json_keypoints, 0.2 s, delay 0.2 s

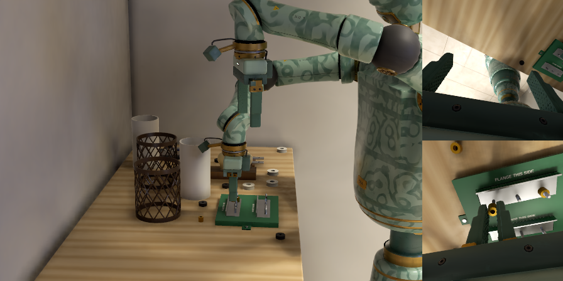R 480 -86 966, 0 -1 -100, -26 -97 1, 13. L 518 254 1279, 0 0 -100, 0 -100 0, 110. Base. Camera 802 1509 1593, -15 -95 -28, -99 16 0
{"right": {"points": [480.5, -85.4, 1086.3, 484.6, -70.3, 966.2, 476.2, -102.0, 966.4]}, "left": {"points": [517.7, 253.6, 1399.3, 517.6, 188.6, 1279.3, 517.5, 318.6, 1279.2]}, "base": [0.0, 0.0, 0.000]}

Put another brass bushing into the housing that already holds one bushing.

{"right": {"points": [480.3, -86.5, 1084.4, 484.3, -73.6, 964.4, 477.1, -100.3, 964.5]}, "left": {"points": [517.4, 253.0, 1399.5, 517.4, 187.9, 1279.5, 517.2, 317.9, 1279.5]}, "base": [0.0, -0.1, 0.000]}
